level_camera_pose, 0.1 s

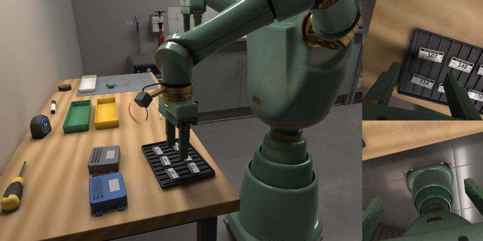R 33 108 944, 0 100 0, -25 0 97, 110. L -18 310 551, -3 100 -4, -42 2 91, 60. Camera 1247, -1 40 92, 100 3 0
R508527486500600500475500597110 L495577388497600496458502591060

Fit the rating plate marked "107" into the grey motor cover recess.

L492582389496600497459501591060
